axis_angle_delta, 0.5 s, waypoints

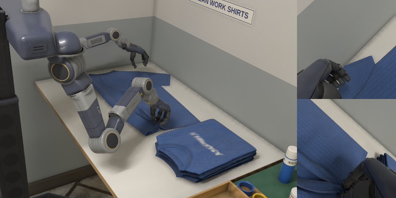R 514 -165 834, -4 0 -100, 100 1 -4, 2, tips 15 33 125, 22 49 125, 3 50 127, -13 48 122, -28 49 109. L 689 293 902, 20 -5 -98, -95 25 -21, 41, tips 15 -19 124, 21 -75 125, 4 -75 125, -12 -76 122, -27 -78 109. Base. Camera -302 -1289 1692, 49 73 -47, 85 -53 7

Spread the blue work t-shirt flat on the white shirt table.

right position: 0.2 0.1 -1.7; rotation: 0.56 -0.82 -0.14 0.1; gripper: 0.0; thumb: 0.5 4.4 -2.3; index: -0.4 -2.4 -1.2; middle: 0.2 -1.3 -0.7; ring: 0.0 0.0 0.0; little: 0.0 0.0 0.0
left position: 0.0 0.0 0.0; thumb: 0.0 0.1 0.0; index: 0.0 0.0 0.0; middle: 0.0 -0.1 0.0; ring: 0.0 0.0 0.0; little: 0.0 0.0 0.0
base: 0.0 0.0 0.0
